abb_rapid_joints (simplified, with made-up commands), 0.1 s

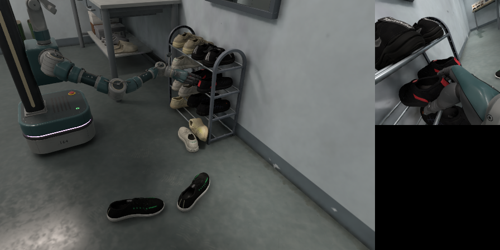R joints 62 29 -50 60 -14 -59 140, 836 -318 395, 91 2 -41, 10 -98 16, 90, tips 18 -4 126, 21 102 125, 4 101 126, -13 101 122, -28 98 105. Torso joints 51. Base. Camera 50 -1608 1057, 41 71 -57, 87 -49 2
MoveAbsJ [61.6,28.6,-49.8,59.8,-14.2,-59.3,140.4], v10, fine, tool0;
g_MoveTo 89.8;
Set_thumb [18.4,-3.5,125.7];
Set_index [21.5,101.8,125.3];
Set_middle [3.6,100.7,125.6];
Set_ring [-12.7,101.2,121.8];
Set_little [-28.1,98.3,105.5];
Set_torso [50.9];
Set_base [0.0,0.0,0.0];

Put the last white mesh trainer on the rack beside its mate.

MoveAbsJ [57.7,35.4,-49.4,74.5,-11.3,-66.7,139.5], v600, fine, tool0;
g_MoveTo 96.0;
Set_thumb [14.6,-15.8,121.3];
Set_index [21.4,108.3,123.4];
Set_middle [3.7,108.1,124.1];
Set_ring [-13.0,108.5,120.9];
Set_little [-27.9,105.4,101.4];
